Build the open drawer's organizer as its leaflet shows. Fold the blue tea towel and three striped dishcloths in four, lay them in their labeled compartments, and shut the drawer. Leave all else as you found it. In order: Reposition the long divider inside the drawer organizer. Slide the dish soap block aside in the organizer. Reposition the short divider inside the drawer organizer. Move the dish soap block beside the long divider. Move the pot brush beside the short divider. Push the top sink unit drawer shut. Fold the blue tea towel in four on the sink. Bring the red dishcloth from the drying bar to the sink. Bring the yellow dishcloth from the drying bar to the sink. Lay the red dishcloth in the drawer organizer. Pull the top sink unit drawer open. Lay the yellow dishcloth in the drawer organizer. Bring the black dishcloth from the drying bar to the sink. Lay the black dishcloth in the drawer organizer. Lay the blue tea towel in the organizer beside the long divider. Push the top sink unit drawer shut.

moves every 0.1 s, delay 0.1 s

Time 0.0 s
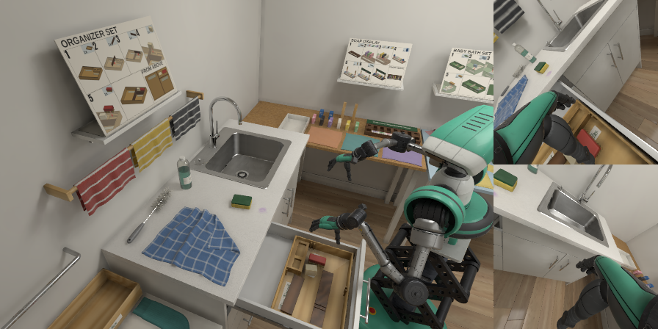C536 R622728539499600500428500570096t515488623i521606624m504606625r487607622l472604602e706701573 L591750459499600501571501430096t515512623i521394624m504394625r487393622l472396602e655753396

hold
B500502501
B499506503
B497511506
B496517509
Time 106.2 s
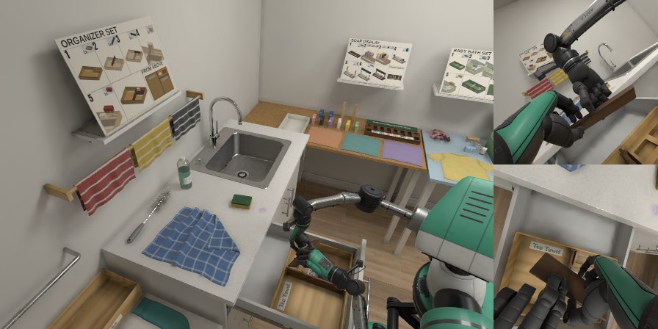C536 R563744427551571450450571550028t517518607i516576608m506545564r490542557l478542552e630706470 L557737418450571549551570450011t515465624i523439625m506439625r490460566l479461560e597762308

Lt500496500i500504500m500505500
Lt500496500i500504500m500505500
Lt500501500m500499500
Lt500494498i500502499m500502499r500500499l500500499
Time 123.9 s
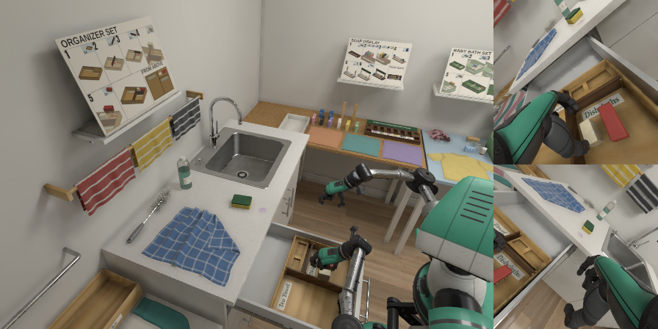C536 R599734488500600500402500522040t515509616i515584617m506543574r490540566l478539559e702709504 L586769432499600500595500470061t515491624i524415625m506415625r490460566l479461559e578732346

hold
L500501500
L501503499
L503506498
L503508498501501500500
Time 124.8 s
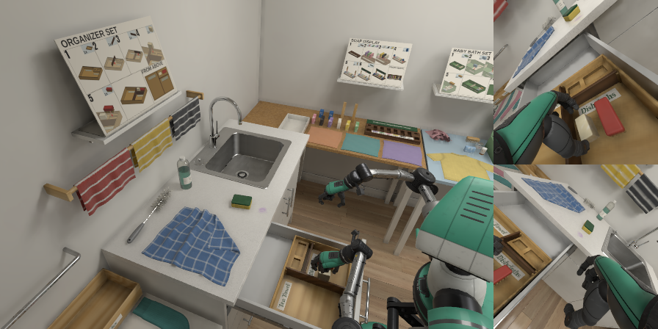C536 R599734488500600500402500522040t515509616i515584617m506543574r490540566l478539559e702709504 L588774431500600500595500469061t515491624i524415625m506415625r490460566l479461559e578734344

L500510499
L500510499
L500508500e500500499
L500505500
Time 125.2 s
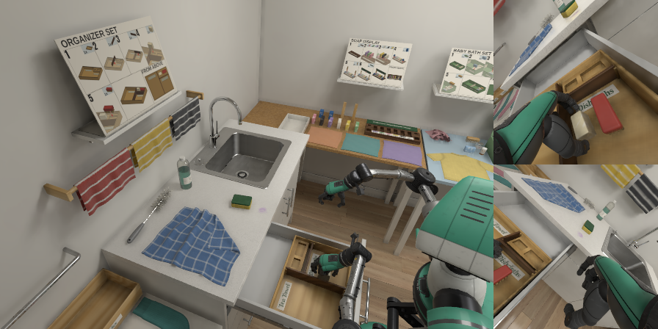C536 R599734488500600500402500522040t515509616i515584617m506543574r490540566l478539559e702709504 L588778431500600500595500469061t515491624i524415625m506415625r490460566l479461559e579736344

hold
hold
hold
Lt500494500i500506500m500505500
hold
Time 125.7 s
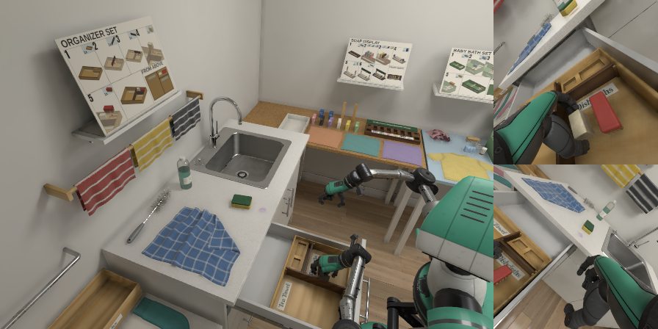C536 R599734488500600500402500522040t515509616i515584617m506543574r490540566l478539559e702709504 L588779431500600500595500469061t515491624i524415625m506415625r490460566l479461559e579736344

Lt500495500i500505500m500505500
Lt500496500i500505500m500505500
Lt500496500i500505500m500505500
Lt500501500i500505500m500505500
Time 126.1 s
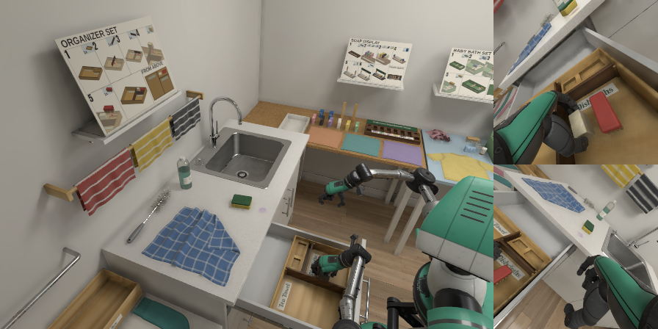C536 R599734488500600500402500522040t515509616i515584617m506543574r490540566l478539559e702709504 L588779431500600500595500469049t515486624i524422625m506421625r490460566l479461559e579736344

Lt500498500i500501500m500501500
Lt501493499i500501500m500502499r500500499l500499499
Lt501487499i499502500m500503499r500500497l501500497
Lt501487499i499504500m500504499l501500497
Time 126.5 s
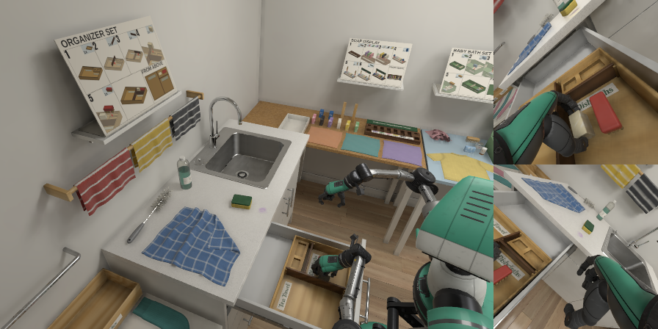C536 R599734488500600500402500522040t515509616i515584617m506543574r490540566l478539559e702709504 L588779431500600500595500469047t515486624i524424625m506423626r490460566l479461559e579736344

Lt501488498i499507499m500506498r500500497l501499497
Lm500507499r500500497l501500497
Ll500500498
Lt500488499r500500497l500500498
